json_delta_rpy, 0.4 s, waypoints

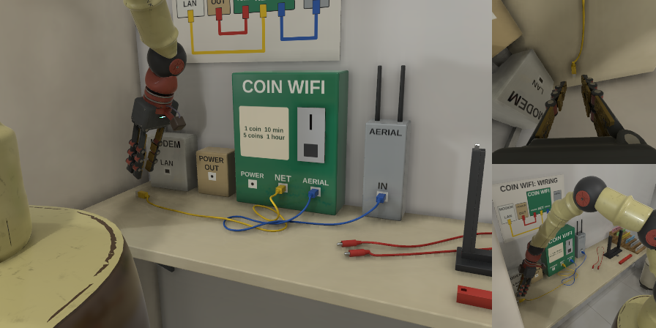R 689 163 85, 18 39 -90, -91 40 -1, 33. Camera -227 -362 350, 93 27 -25, 27 -96 -3

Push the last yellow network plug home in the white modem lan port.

{"arm": {"position": {"x": 2.5, "y": 7.0, "z": -8.0}, "rotation": {"roll": 4.2, "pitch": -1.8, "yaw": 2.9}}}
